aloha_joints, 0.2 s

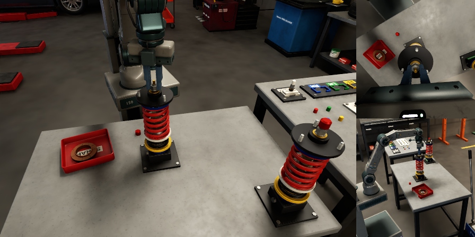R joints 10 25 4 70 -2 86 28, 599 -75 299, 0 0 -100, 56 83 0, 18. Torso joints 370. Base. Camera 1134 -255 618, -71 34 -62, 43 90 0
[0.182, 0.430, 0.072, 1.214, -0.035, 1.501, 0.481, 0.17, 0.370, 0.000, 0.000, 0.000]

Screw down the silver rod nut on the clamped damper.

[0.144, 0.425, 0.018, 1.221, -0.011, 1.499, 1.000, 0.00, 0.371, 0.000, 0.000, 0.000]
